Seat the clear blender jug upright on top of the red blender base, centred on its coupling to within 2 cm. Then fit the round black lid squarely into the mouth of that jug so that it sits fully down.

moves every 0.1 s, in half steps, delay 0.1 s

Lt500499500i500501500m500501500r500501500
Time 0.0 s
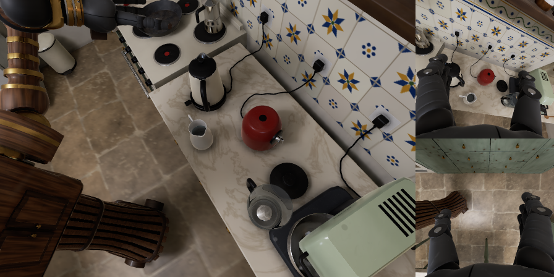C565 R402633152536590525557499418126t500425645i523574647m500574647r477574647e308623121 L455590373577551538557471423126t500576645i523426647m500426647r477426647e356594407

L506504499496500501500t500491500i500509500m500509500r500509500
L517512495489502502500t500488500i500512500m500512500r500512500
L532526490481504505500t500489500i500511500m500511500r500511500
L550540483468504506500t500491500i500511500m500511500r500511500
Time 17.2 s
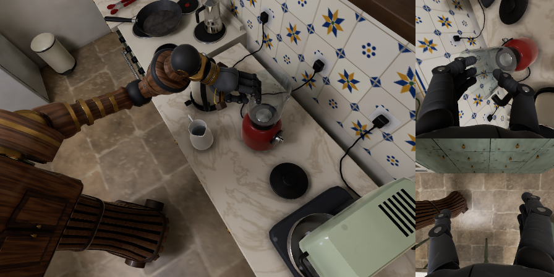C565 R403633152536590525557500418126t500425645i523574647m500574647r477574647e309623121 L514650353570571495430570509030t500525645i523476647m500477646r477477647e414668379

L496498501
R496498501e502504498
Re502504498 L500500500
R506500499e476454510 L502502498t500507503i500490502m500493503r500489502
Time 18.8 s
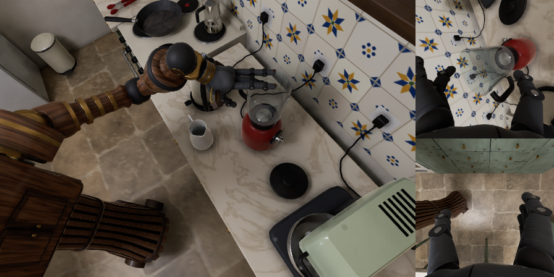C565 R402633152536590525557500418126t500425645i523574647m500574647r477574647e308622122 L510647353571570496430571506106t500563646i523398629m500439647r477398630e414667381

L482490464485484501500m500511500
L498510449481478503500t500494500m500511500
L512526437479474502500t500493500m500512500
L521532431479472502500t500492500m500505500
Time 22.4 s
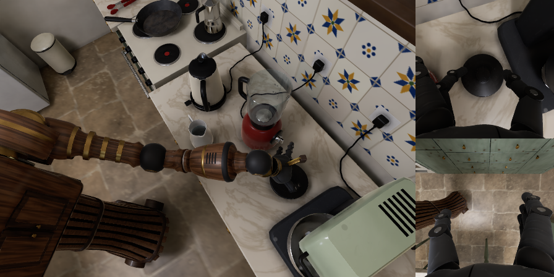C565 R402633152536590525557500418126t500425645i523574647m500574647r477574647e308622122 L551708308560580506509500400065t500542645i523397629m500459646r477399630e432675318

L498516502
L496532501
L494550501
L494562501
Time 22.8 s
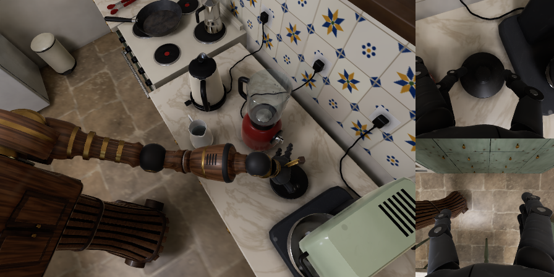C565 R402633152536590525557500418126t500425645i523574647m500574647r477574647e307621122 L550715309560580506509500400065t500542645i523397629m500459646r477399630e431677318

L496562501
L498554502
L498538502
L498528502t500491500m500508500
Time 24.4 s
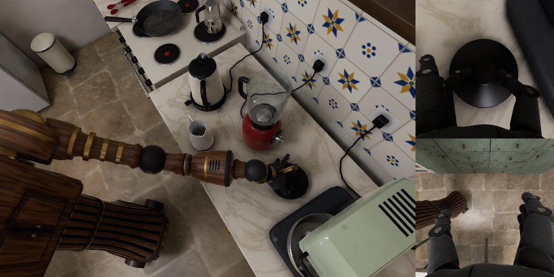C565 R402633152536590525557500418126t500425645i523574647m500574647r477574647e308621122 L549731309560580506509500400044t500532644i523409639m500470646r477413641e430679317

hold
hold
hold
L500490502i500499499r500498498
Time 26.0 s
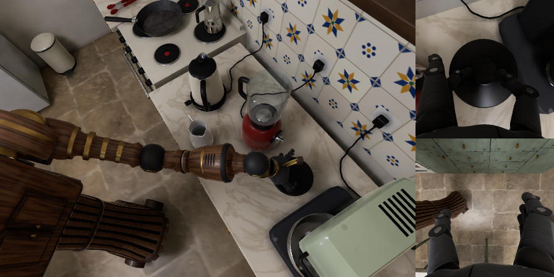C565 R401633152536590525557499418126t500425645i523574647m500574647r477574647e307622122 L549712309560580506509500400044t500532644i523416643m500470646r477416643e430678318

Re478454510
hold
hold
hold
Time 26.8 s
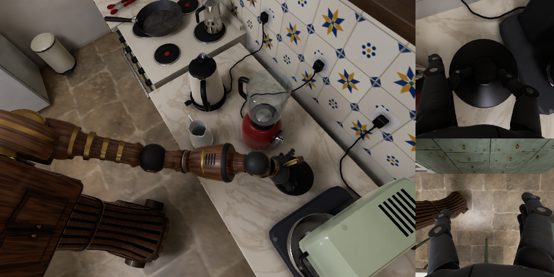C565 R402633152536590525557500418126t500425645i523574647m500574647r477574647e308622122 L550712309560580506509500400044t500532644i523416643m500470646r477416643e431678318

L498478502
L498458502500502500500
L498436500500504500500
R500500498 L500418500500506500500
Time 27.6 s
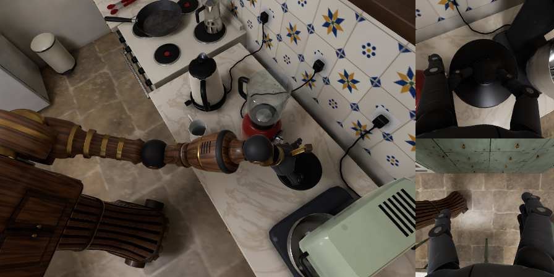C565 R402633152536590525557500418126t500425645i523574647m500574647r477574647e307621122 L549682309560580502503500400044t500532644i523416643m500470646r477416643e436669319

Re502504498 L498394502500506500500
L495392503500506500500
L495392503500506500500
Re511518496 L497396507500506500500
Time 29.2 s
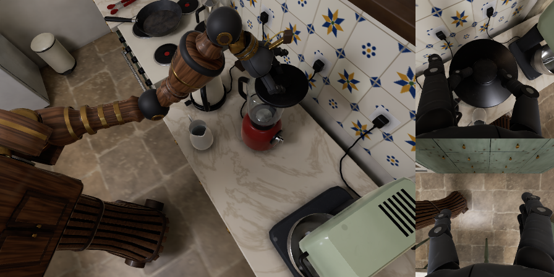C565 R402633152536590525557500418126t500425645i523574647m500574647r477574647e308621122 L531634359560580497494500400044t500532644i523416643m500470646r477417643e437650356

L479510526
L488510512500502500500
L495504503
hold
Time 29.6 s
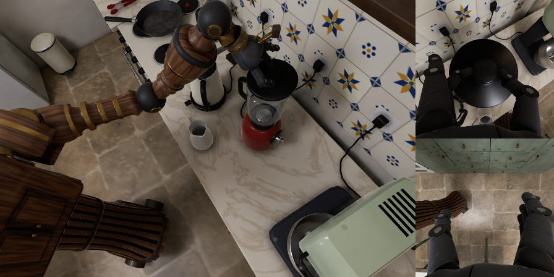C565 R402633152536590525557500418126t500425645i523574647m500574647r477574647e308622122 L527636362560580495492500400044t500532644i523416643m500470646r477416643e434652361

hold
hold
hold
hold
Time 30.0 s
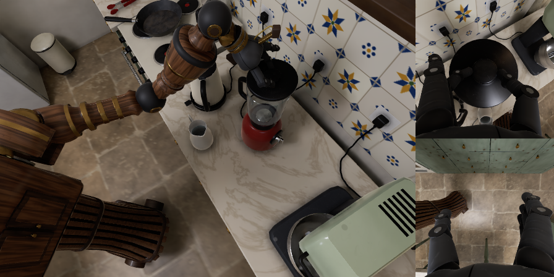C565 R402633152536590525557500418126t500425645i523574647m500574647r477574647e308622122 L528636362560580495492500400044t500532644i523416643m500470646r477416643e434652361

hold
R496498501
L498498500
Re480462508 L500500500
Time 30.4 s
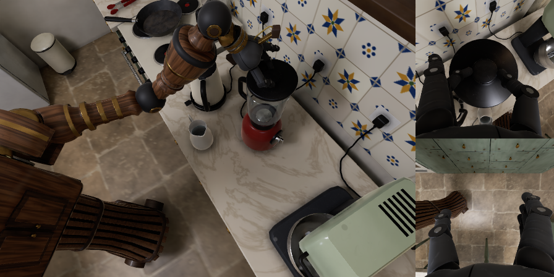C565 R401633152536590525557499418126t500425645i523574647m500574647r477574647e307621122 L527636362560580495492500400044t500532644i523416643m500470646r477416643e434652361

hold
L500500502
L497508504
L498518502
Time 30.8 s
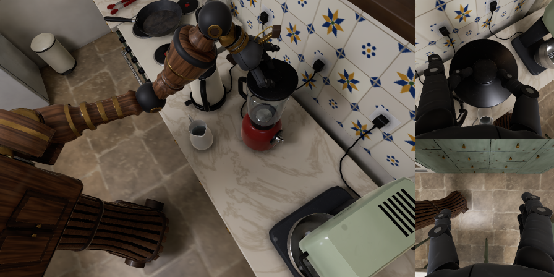C565 R402633152536590525557500418126t500425645i523574647m500574647r477574647e306618122 L528637363560580495492500400044t500532644i523416643m500470646r477416643e434653362

Re516530493 L498524500
L498524502
R500500500 L500520502
L500518500
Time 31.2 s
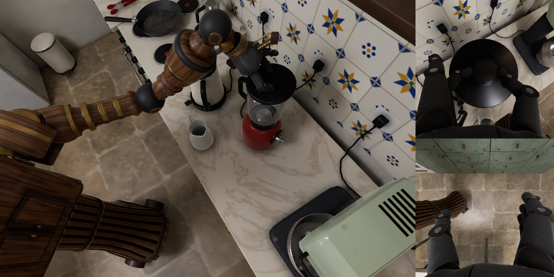C565 R402633152536590525557500418126t500425645i523574647m500574647r477574647e308622122 L528642363560580495492500400044t500532644i523416643m500470646r477416643e432655363

L498518500
L498516500
L498508500
hold
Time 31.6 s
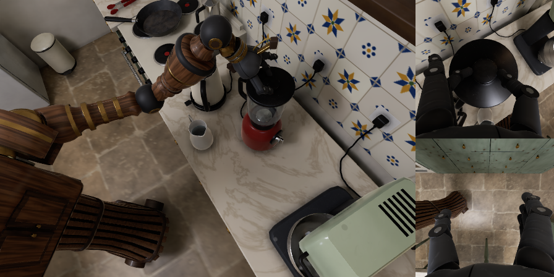C565 R402633152536590525557500418126t500425645i523574647m500574647r477574647e308622122 L527645363560580495492500400044t500532644i523416643m500470646r477416643e430658364

hold
hold
L500502500t500485496i500498499m500523494r500497498
L500500500t500499500i500499500m500501500r500499500
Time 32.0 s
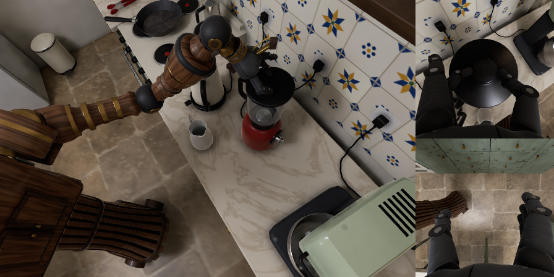C565 R402633152536590525557500418126t500425645i523574647m500574647r477574647e308622122 L527645363560580495492500400044t500532644i523416643m500470646r477417643e430658364

L500498500t500502500m500499500
Lt500503500m500498500
Lt500503500i500501500m500498500
L500498502t500508500i500495497m500493500r500495497
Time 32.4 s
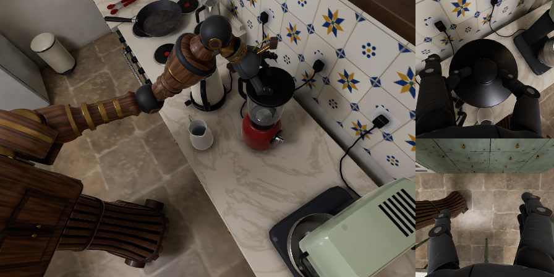C565 R402633152536590525557500418126t500425645i523574647m500574647r477574647e308622122 L527645363560580495492500400050t500535644i523415643m500467646r477416643e430658364

L500496500t500516500i500488492m500484500r500489493
L500492500t500521500i500486490m500479500r500491494
L498482502i500490492r500489492
L491472506t500510500i500492494
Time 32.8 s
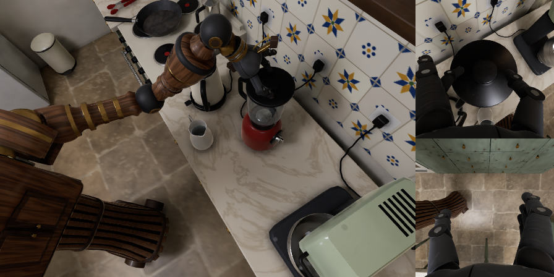C565 R402633152536590525557500418126t500425645i523574647m500574647r477574647e307621122 L527643363560580495492500400087t500553645i523404635m500448647r477406637e431657364

L475460516i500493494r500496496
L458452529i500496497r500496497
L438458547i500497497r500496497
L419468560
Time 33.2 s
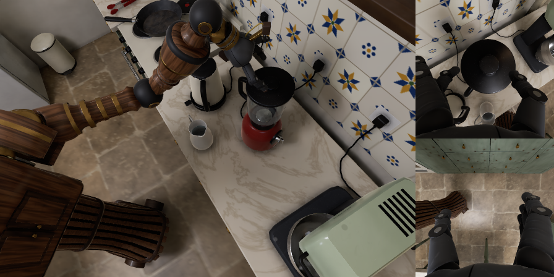C565 R403633152536590525558500418126t500425645i523574647m500574647r477574647e307621122 L519635369560580496492501400094t500556645i523399631m500445646r477403634e428653371

L410474564i500498498r500496496
R498498502e513522496 L415478561r500497497
Re504506499 L425480553498500502500
L437482543i500496497r500498498
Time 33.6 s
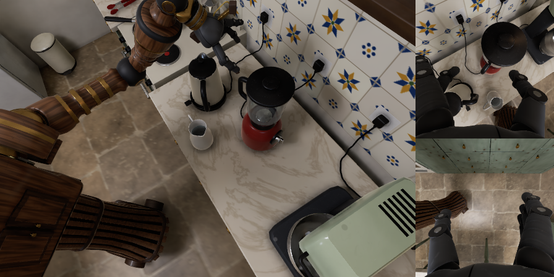C565 R402633152536590525557500418126t500425645i523574647m500574647r477574647e309623121 L500630382560580496492500400094t500557645i523400631m500445646r477399630e410648393

R500500498 L451486531
Re504504499 L465490522i500498498
Re496490501 L481494513
L495498505
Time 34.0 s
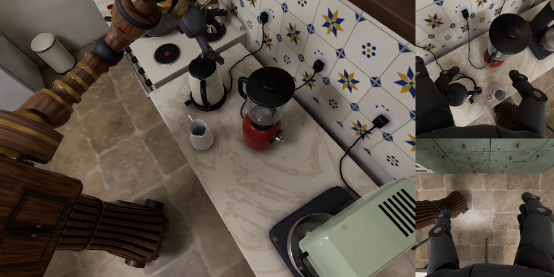C565 R402633152536590525557500418126t500425645i523574647m500574647r477574647e308622121 L493627387560580495492500400094t500557645i523397629m500445646r477398629e395637404

hold
hold
hold
hold
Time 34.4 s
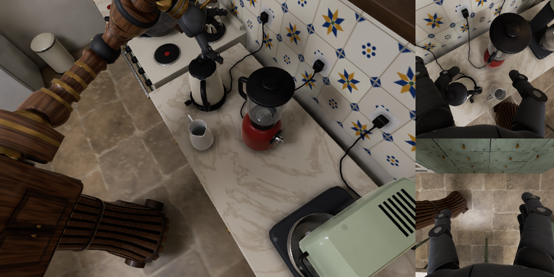C565 R402633152536590525557500418126t500425645i523574647m500574647r477574647e308622122 L493627387560580495492500400094t500557645i523397629m500445646r477398629e395637404

hold
hold
hold
hold
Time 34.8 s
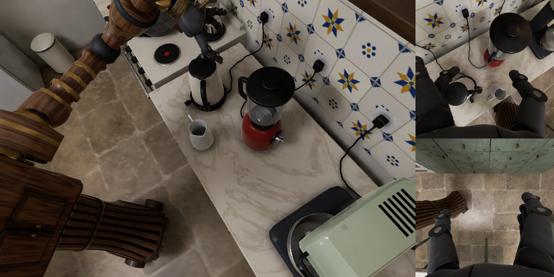C565 R402633152536590525557500418126t500425645i523574647m500574647r477574647e308622122 L493627387560580495492500400094t500557645i523397629m500445646r477398629e395637404

hold
hold
hold
hold
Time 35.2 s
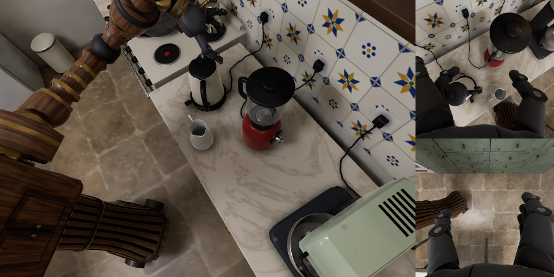C565 R402633152536590525557500418126t500425645i523574647m500574647r477574647e308622122 L493627387560580495492500400094t500557645i523397629m500445646r477398629e395637404

hold
hold
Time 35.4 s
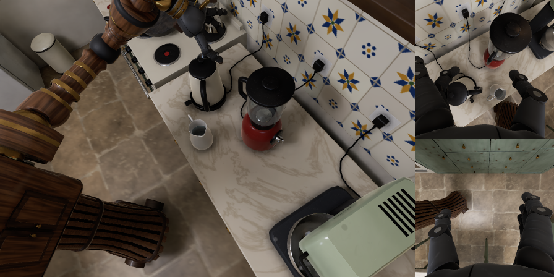C565 R402633152536590525557500418126t500425645i523574647m500574647r477574647e308622122 L493627387560580495492500400094t500557645i523397629m500445646r477398629e395637404

hold
hold
hold
R498500500 L498498500
R504500501e480462508 L502500502
Re475452512
hold
hold
hold
Re522546490
L501500496
done
